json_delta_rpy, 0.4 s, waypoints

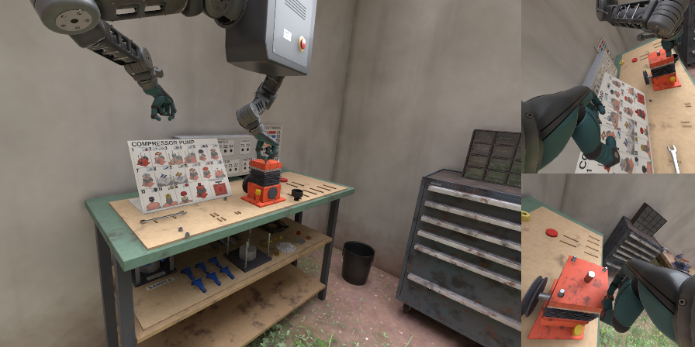R 71 -158 212, 1 0 -100, -58 -82 0, 2, tips 18 34 106, 18 58 108, 7 45 63, -10 43 56. L 341 160 361, -1 0 -100, -26 97 0, 30, tips 15 -16 107, 16 -78 108, 6 -44 74, -10 -40 66. Base. Camera -484 791 425, 51 -83 -24, -84 -53 6

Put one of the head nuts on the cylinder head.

{"right": {"position": {"x": 0.0, "y": 0.0, "z": -10.2}, "rotation": {"roll": -0.2, "pitch": 0.4, "yaw": 0.0}, "grip": 0.00, "thumb": {"thumb_x": -0.4, "thumb_y": 5.0, "thumb_z": -2.1}, "index": {"index_x": 1.4, "index_y": -7.0, "index_z": -4.0}, "middle": {"middle_x": 0.0, "middle_y": -0.9, "middle_z": 0.4}, "ring": {"ring_x": 0.0, "ring_y": -0.9, "ring_z": 0.8}}, "left": {"position": {"x": -0.5, "y": -0.3, "z": 0.4}, "rotation": {"roll": -0.2, "pitch": 0.2, "yaw": -0.2}, "thumb": {"thumb_x": -0.3, "thumb_y": 0.1, "thumb_z": 0.0}, "index": {"index_x": 0.1, "index_y": 0.5, "index_z": -0.1}, "middle": {"middle_x": 0.0, "middle_y": -0.2, "middle_z": -0.1}, "ring": {"ring_x": 0.0, "ring_y": -0.4, "ring_z": -0.5}}, "base": {"forward": -0.1, "left": -0.5, "turn_left": 0.0}}
